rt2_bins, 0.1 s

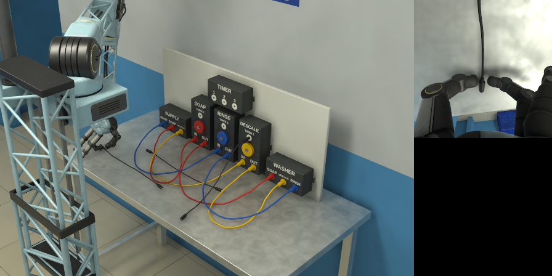R 451 479 7, -5 14 -99, -99 16 7, 17, tips 0 -21 158, 30 125 157, 0 19 160, -30 125 157. Camera -898 -1564 1382, 62 62 -48, 71 -71 0

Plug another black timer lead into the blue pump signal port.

0 128 128 127 128 128 128 227 128 128 128 128 128 128 128 128 128 128 128 128
